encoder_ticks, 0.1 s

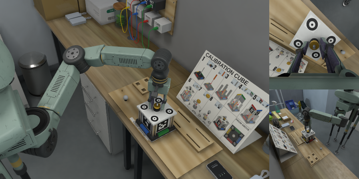R joints -47 110 79 93 70 99 90, 735 -29 168, 0 0 -100, -65 76 0, 38. Torso joints 551. Base. Camera 250 -649 985, 37 63 -68, 86 -50 1
1516,3295,2950,3111,2841,3171,3067,38,551,0,0,2048

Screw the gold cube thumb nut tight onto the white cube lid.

1513,3325,2977,3108,2815,3146,2781,38,551,0,0,2048
